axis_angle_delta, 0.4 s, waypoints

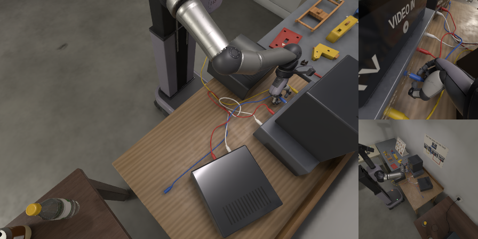R 543 0 806, 57 22 -79, -18 -91 -38, 11, tips 13 22 91, 15 54 92, 5 37 55, -9 35 49. Base. Camera 528 -597 1560, -29 27 -92, 71 70 -2

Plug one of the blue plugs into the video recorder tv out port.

position: -0.2 0.0 0.0; rotation: -0.26 0.90 -0.35 0.1; gripper: 1.1; thumb: 0.1 0.1 -0.1; index: 0.0 0.3 -0.1; middle: 0.0 0.0 0.6; ring: 0.0 -0.1 0.9
base: 0.0 0.0 0.0
